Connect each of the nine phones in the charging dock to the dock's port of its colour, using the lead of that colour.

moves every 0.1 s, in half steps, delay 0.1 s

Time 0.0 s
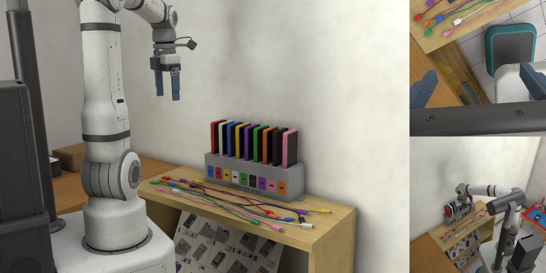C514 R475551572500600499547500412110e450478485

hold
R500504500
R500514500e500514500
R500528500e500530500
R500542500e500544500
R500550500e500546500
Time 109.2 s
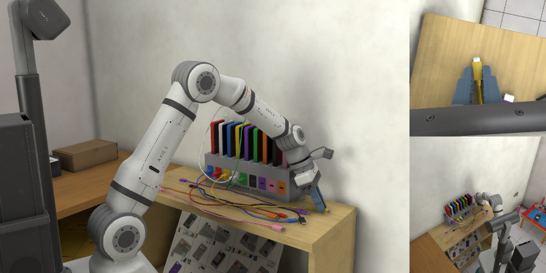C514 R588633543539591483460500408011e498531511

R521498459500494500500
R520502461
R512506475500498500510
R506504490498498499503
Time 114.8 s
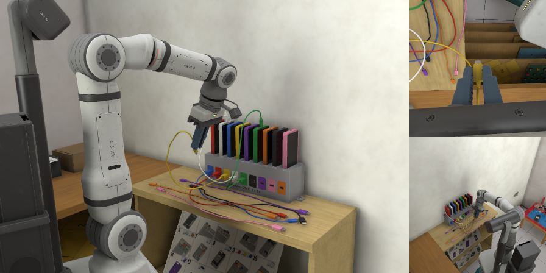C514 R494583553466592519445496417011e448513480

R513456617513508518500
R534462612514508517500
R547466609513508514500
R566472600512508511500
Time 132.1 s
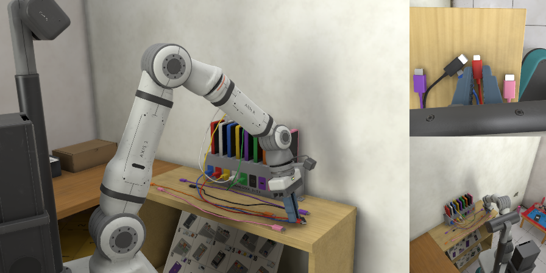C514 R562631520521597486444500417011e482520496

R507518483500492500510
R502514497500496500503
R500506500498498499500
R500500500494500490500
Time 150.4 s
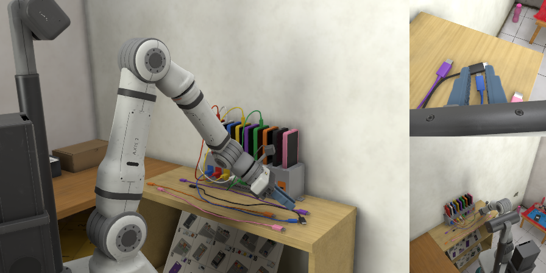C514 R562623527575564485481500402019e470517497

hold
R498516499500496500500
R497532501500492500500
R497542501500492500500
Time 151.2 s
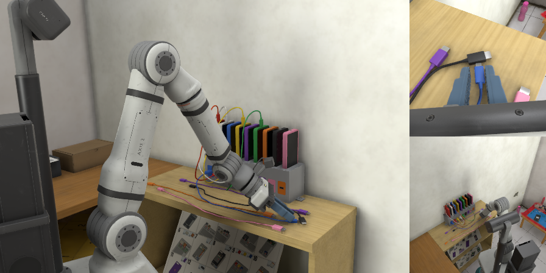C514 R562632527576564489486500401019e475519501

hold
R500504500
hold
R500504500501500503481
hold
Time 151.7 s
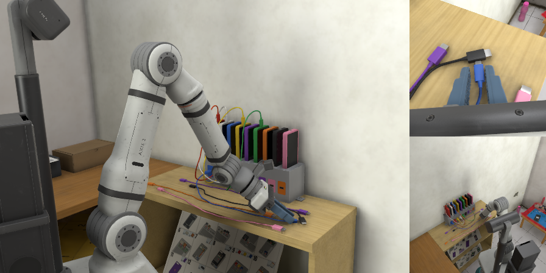C514 R562633527577563489486500401019e476519502

hold
hold
hold
hold
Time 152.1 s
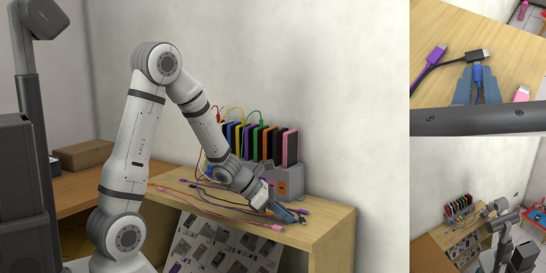C514 R562633527576564489486500401012e476519502

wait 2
R500490504500498500500
R496476503496496503500
R490470501490490506500
R480474498482486508500
R475478500474482511500
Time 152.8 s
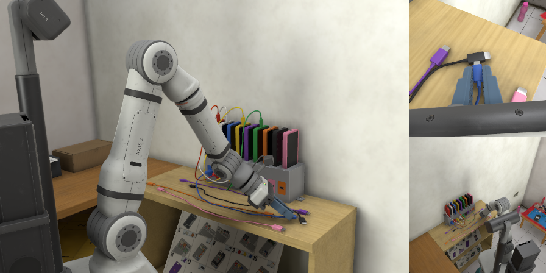C514 R560629527575565490490495401011e471517498

R469478499471478511500
R462474499470476513500
R454472500469476515500
R444470501469476515500
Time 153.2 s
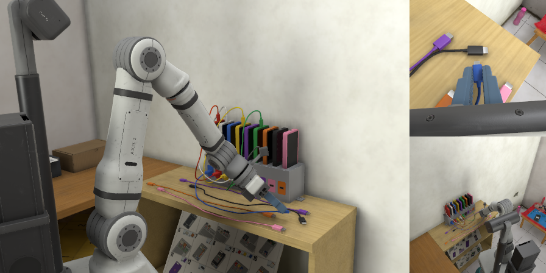C514 R555625527572569488504478403011e466516495

R438468505471476516500
R431466505471476516500
R425464507471474516500
R420464508471474516500
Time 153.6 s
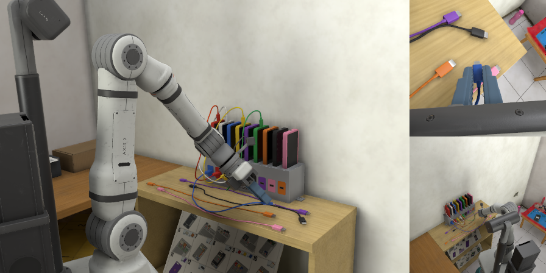C514 R541618528566574484525458413011e454513486

R415464513471474516500
R411464517471476516500
R409462520472476517500
R404462525472474517500
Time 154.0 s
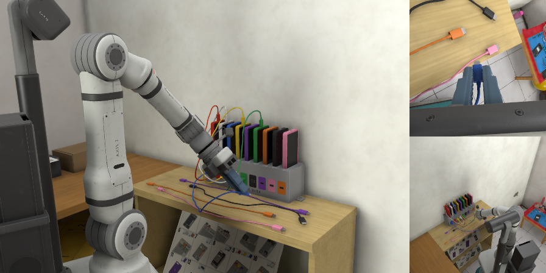C514 R524611531561577480545446428011e447513477

R402462528472474517500
R401462534472474517500
R404462538472474517500
R406462546472474517500
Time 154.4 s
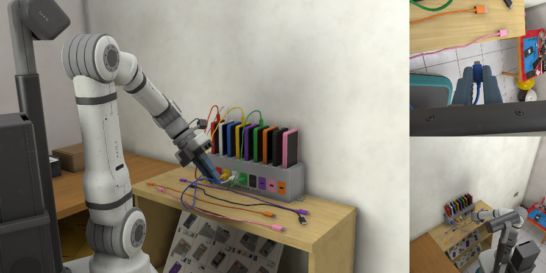C514 R504603537556580477563441449011e447513473

R408462550472474517500
R415460558472474517500
R424458563474472518500
R436456570474472518500
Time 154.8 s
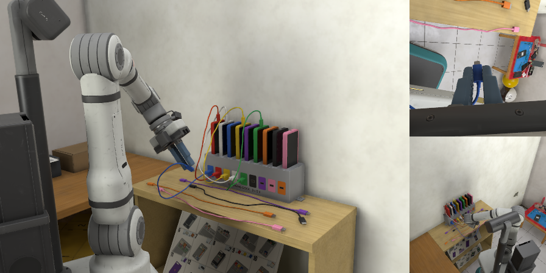C514 R489596545552581472575441470011e449513477

R448454574475472516500
R464452581476472514500
R481448583476470514500
R501446585476470514500
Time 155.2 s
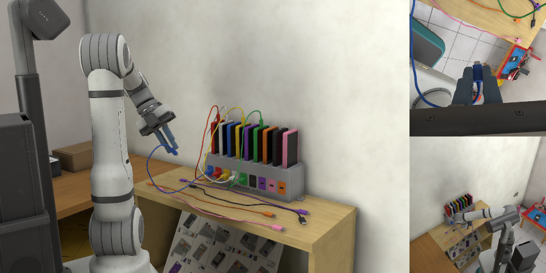C514 R478587560548582468585448495011e449514490

R520442584476470514500
R540442584477470512500
R556440581479468513500
R570442575480468512500
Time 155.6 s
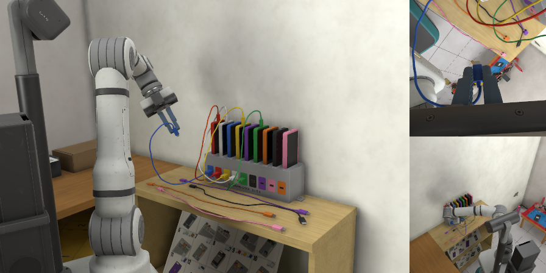C514 R482574579546581464589460524011e451518510

R580444570481470510500
R589452566479470509500
R595460564479470509500
R601470561480468507500
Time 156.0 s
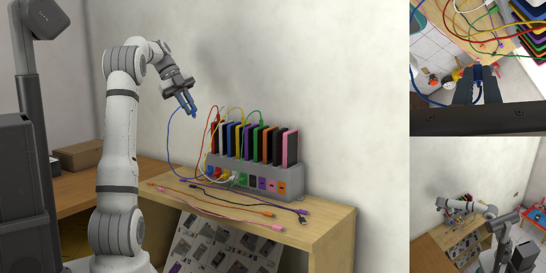C514 R498564593547580463584473547011e457524526

R606480556480468507500
R603498553480466507500
R596518549483468506500
R573538538486472504500
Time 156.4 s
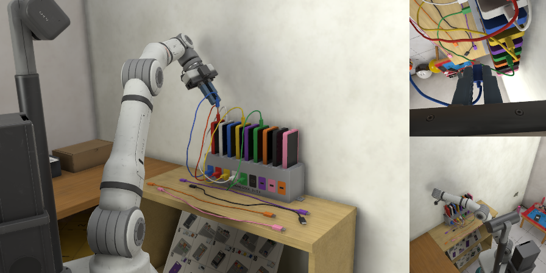C514 R517561604549578463573487568011e466534540

R551546528490478501500
R531546519493484501500
R519538515496490500500
R510522508
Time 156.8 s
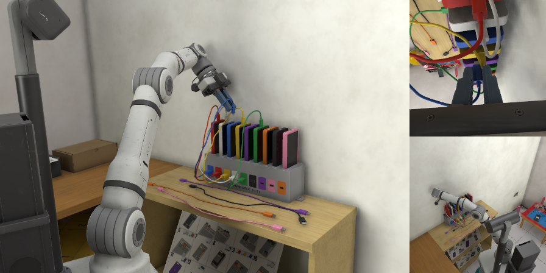C514 R527570609553577464563493578011e469537543

R503508502
hold
hold
R500500500
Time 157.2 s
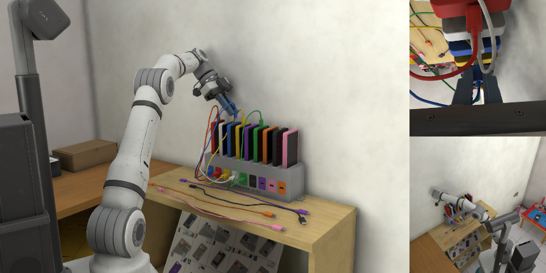C514 R528572610554577465562493578011e469537543

hold
R500500500
R498506503499500502500
R495510504
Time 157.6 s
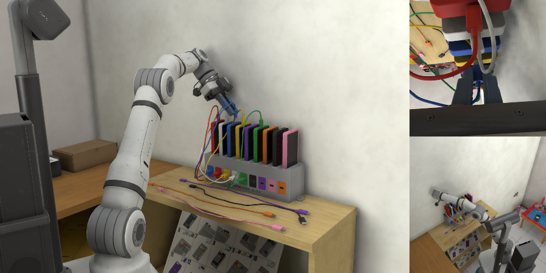C514 R528572610554577465562493578011e469538543

R495514504
R496512503
R499514502
R499514502
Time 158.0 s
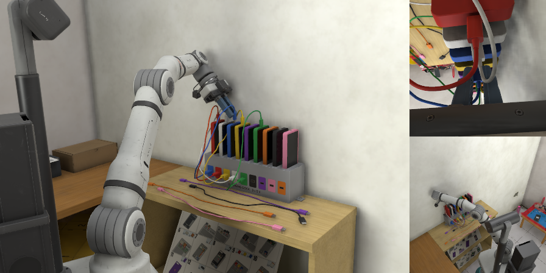C514 R527574611553577464562494578011e469538544

R500514500499500502500
R500514500498502503500
R501518498
R501522498
